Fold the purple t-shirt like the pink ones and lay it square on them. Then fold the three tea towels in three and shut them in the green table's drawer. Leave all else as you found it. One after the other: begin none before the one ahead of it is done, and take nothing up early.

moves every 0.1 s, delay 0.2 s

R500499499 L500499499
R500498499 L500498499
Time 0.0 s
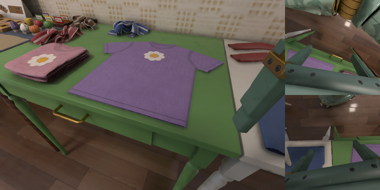C543 R543532270500600500401500516110e610502255 L454515267500600499401500515110e393496274 E509543

R500494499e500493496 L500494498e499494496
R500489498501500500500e499487493 L500489497501500500500e497488492
R499484497e499482491 L499484497e497483489
R499480498e498478489 L499481498e497480488
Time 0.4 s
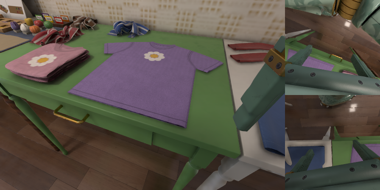C543 R543531270500600500401500516110e610502255 L454514267500600499401500515110e393496274 E509543

R500477498e498476488 L500477499e498477487
R500475498e497475488 L500475498e499475486
R500477499e497476489 L500477498e499476488
R500479499e497477490 L500479499e498478489
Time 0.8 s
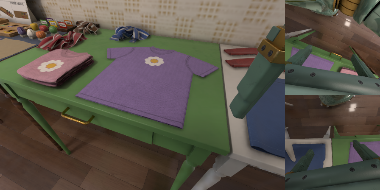C543 R544530274499600501401499516110e610501256 L455513271500600500401500515110e393496274 E509543

R500479500e497477490 L500479500e499477489
R500479499501500500500e497477490 L500478499501500500500e499478489
R500480499e497478491 L500479499e499479490
R500481499e497479492 L500482499e499480492
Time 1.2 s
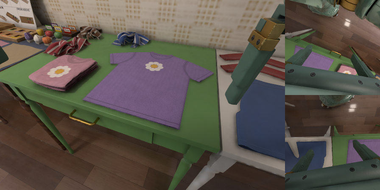C543 R545531279500600500401500516110e610499256 L456514276500600500401500515110e393494274 E509543

R500480500e497477491 L500480500e499478491
R500478499e496476490 L500478499e499476490
R499477499e496476491 L500477499e500476490
R500479500e496477492 L500479500e500478491
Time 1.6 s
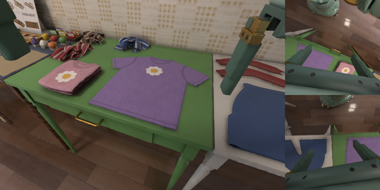C543 R546531285500600501401499516110e610500258 L457514282500600500401500515110e394495276 E509543

R500479500e497478492 L501479500e500478491
R500480499e497478492 L501480500e500478491
R500480499500500500500e497478492 L500480499e500478491
R500481500e497478493 L500481500e500479492
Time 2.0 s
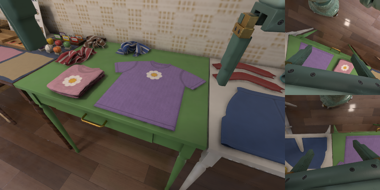C543 R547532291500600501401500516110e609500259 L458515288500600500401500515110e395494277 E509543

R500479500e496477492 L500479500e500478492
R500479500e496477492 L500479500e500478492
R500480499500500500500e496478493 L500479500e500478492
R500480500e496479494 L500480500e501478493
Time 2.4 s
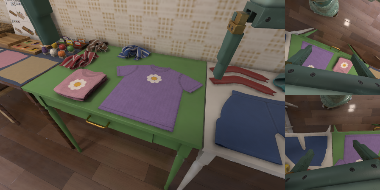C543 R547532296500600501401500516110e608499260 L458515293500600500401500515110e396494278 E509543

R500480501e496478494 L500480500499500500500e501478493
R500482500500500500500e497479494 L500481500e501479493
R500482500e497479494 L501481501e501479493
R500484500e497480495 L501484501e500481495
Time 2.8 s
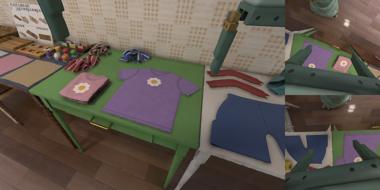C543 R548533301500600501401500516110e607499262 L459516298500600499401500515110e397493279 E509543

R500487501500500500500e498482496 L500487500e499483496
R500492501e499489498 L500492500e499489497
Re499495499 L500497501e500495498
hold
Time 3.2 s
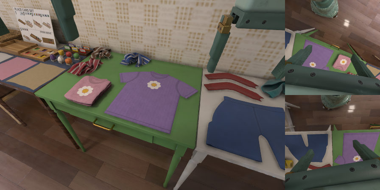C543 R549535305500600500401500516110e607499264 L460518302500600499401500515110e398493281 E509543

R500499500500500500500
hold
hold
E502501
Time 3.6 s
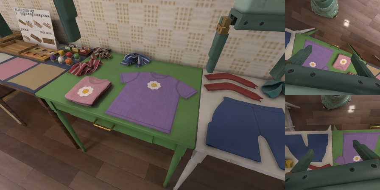C543 R549536305500600500401500516110e606498264 L460518303500600499401500515110e398492281 E509543

E516509
E536521
E551530
E546527
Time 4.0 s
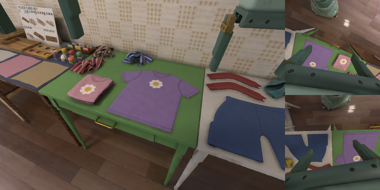C544 R552535304500600500402500519110e608497260 L463518304500600499402500519110e400492285 E511544

hold
hold
hold
hold
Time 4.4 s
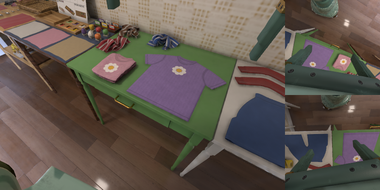C550 R564533295500600500407500536110e612495243 L476516311500600499407500536110e411490303 E521550

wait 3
B501501500
B503503498
B506506496
B509509495
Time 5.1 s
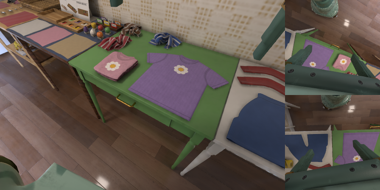C550 R565533295500600500407500537110e612495242 L477516311500600500407500536110e412490304 E522550

B513512493
B516515491
B518518489
B520520488
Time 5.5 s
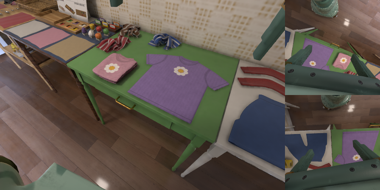C550 R565533295500600500407500537110e612495242 L477516311500600500407500536110e412490304 E522550

B523522487
B524524486
B525525486
B526525485
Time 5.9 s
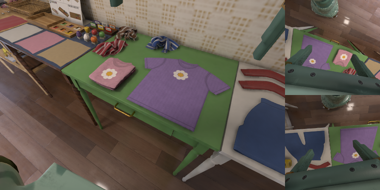C550 R565533295500600500407500537110e611495243 L477516311500600500407500536110e411490306 E522550

B527525485
B526525485
B526525485
B525525485
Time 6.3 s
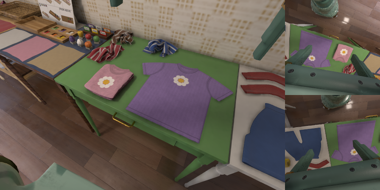C550 R565533295500600500407500537110e612495242 L477516311500600500407500536110e412489304 E522550

B524524487
B522522488
B520519489
B517516490
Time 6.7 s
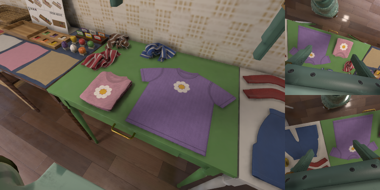C550 R565533295500600500407500537110e612495242 L477516311500600499407500536110e412489304 E522550

B515514491
B512512493
B509509495
B505505497
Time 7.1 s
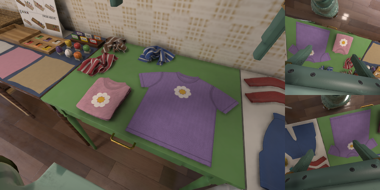C550 R565533295500600500407500537110e612495242 L477516311500600499407500536110e412489304 E522550

hold
L501499498500500500500
hold
L499500500
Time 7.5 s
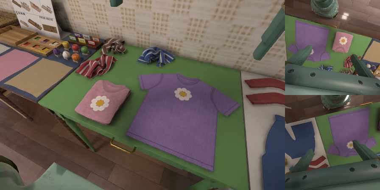C550 R565533295500600500407500537110e612495241 L477516311500600499407500536110e412489303 E522550

hold
hold
hold
E492501
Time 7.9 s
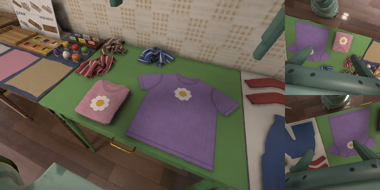C550 R565533295500600500407500537110e612495242 L477516311500600499407500536110e412490304 E522550

E469503
E441506
E422507
E424507
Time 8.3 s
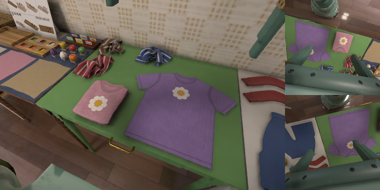C550 R563533296500600500406500535110e611495244 L476516311500600499406500535110e410490302 E521550

E448505
hold
hold
hold
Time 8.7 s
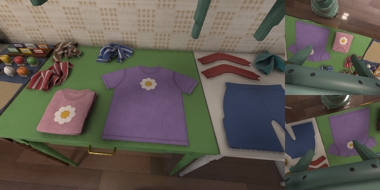C552 R539532313500600500400500503110e601495279 L451515299500600499400500503110e392489270 E502552

hold
hold
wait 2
R500503500 L500503500
R500508500e501508502 L500508501e499508502
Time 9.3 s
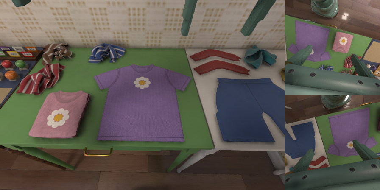C552 R536532314500600500400500500110e599494283 L449515297500600499400500499110e391489266 E500552

R500514501e501514504 L500514501e500515503
R500520502499500500500e502520506 L500520501499500500500e499521505
R500524501e503523507 L500524501e497523507
R500525500e504523507 L500525501e496524508
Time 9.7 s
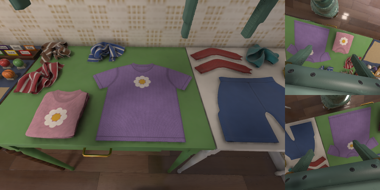C552 R536533313500600500400500500110e600493282 L449515296500600499400500499110e390488265 E500552

R500523499e503522507 L500523499e497523507
R500520500e503521507 L500520499e498521506
R500518500e502520507 L500518500e498520506
R500517499e502519506 L500517500e499519506
